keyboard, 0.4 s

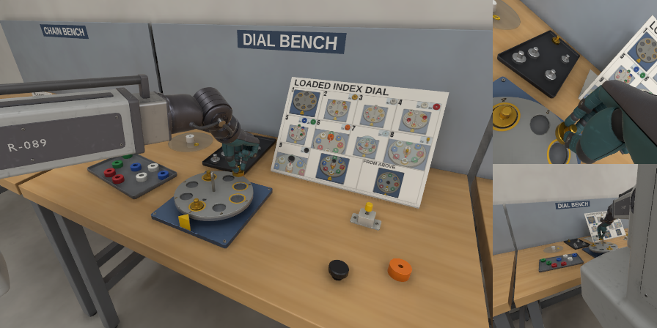R -35 401 688, 0 100 1, 49 -1 87, 3, tips 15 40 121, 23 59 122, 6 57 122, -8 29 64, -17 31 56. Base. Camera 494, -1 50 87, 100 3 0

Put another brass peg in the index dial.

> d4 f13 s18 q1 x3
